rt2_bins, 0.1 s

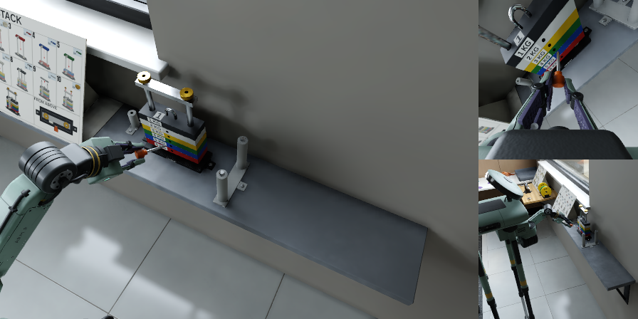R 653 192 109, 69 -15 -71, -63 -61 -48, 20. Base. Camera 262 -176 806, 54 15 -83, 30 -95 2

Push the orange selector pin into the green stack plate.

0 126 124 123 108 131 144 233 128 128 128
